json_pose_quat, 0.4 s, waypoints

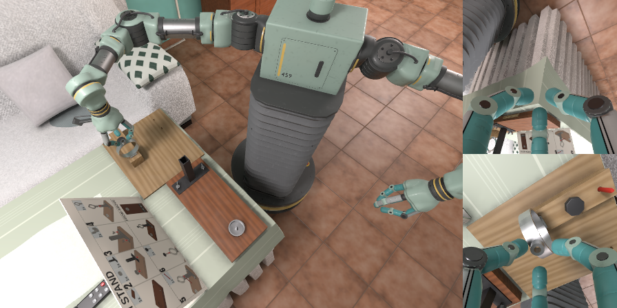R 448 -545 930, 0 0 -100, -100 -2 0, 32, tips 0 -24 146, 21 12 147, -21 12 147. L 386 359 913, 12 -45 -88, 54 78 -33, 16, tips 0 16 147, 14 -8 146, -14 -8 146. Base. Camera 771 2 1656, -47 -18 -87, -34 94 -1
{"right": {"position": [0.448, -0.545, 0.930], "rotation": [0.000, 0.716, -0.699, 0.001], "gripper": 0.032, "thumb": [0.000, -0.024, 0.146], "index": [0.021, 0.012, 0.147], "middle": [-0.021, 0.012, 0.147]}, "left": {"position": [0.386, 0.359, 0.913], "rotation": [0.124, 0.260, 0.935, -0.209], "gripper": 0.016, "thumb": [0.000, 0.016, 0.147], "index": [0.014, -0.008, 0.146], "middle": [-0.014, -0.008, 0.146]}, "base": [0.000, 0.000, 0.000]}

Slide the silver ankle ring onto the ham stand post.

{"right": {"position": [0.452, -0.543, 0.912], "rotation": [0.001, 0.718, -0.696, 0.000], "gripper": 0.031, "index": [0.021, 0.012, 0.146], "middle": [-0.021, 0.012, 0.146]}}
